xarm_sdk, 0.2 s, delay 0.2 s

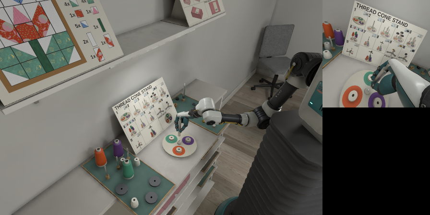R 492 -333 116, 25 18 -95, 58 -81 0, 4, tips 16 36 124, 23 52 124, 6 59 126, -10 43 56, -22 41 51. Base. Camera 749 516 941, -14 -78 -61, -99 17 1
arm.set_servo_cartesian([492.5, -332.5, 115.9, 179.9, -17.9, 35.8])
arm.set_gripper_position(38)
arm.move_thumb(15.5, 36.3, 124.1)
arm.move_index(22.9, 52.3, 124.3)
arm.move_middle(5.7, 59.1, 125.6)
arm.move_ring(-10.0, 43.1, 55.5)
arm.move_little(-21.8, 41.5, 50.8)
base.move(0.0, 0.0, 0.0)

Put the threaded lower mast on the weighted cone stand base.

arm.set_servo_cartesian([495.9, -323.8, 103.0, 180.0, -18.1, 36.0])
arm.set_gripper_position(0)
arm.move_thumb(15.5, 52.3, 119.1)
arm.move_index(22.4, 48.0, 122.4)
arm.move_middle(5.5, 48.2, 120.8)
arm.move_ring(-10.2, 43.4, 55.3)
arm.move_little(-21.4, 41.5, 50.8)
base.move(-0.1, 0.0, 0.0)
